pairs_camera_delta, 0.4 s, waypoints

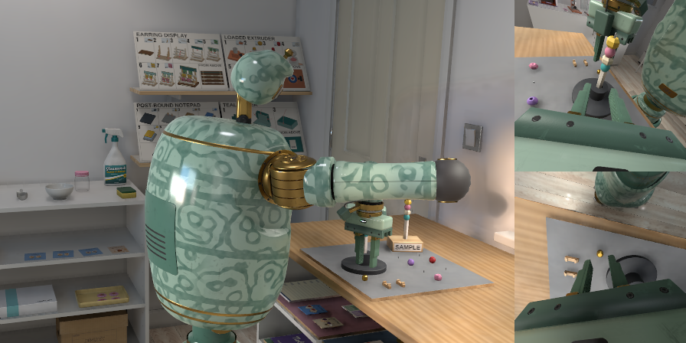R 274 224 1669, -2 98 19, -73 -14 67, 30. L 294 175 1809, -15 51 -85, -99 -7 13, 34. Base. Camera 590, 3 -98 -19

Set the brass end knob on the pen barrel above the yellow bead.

R: position x=-2 y=+37 z=+5 rotation rx=+0.2 ry=-0.9 rz=+0.3 | L: position x=+0 y=+0 z=+0 rotation rx=-0.1 ry=+0.0 rz=+0.0 | base forward=+0 left=+0 turn_left=+0.0
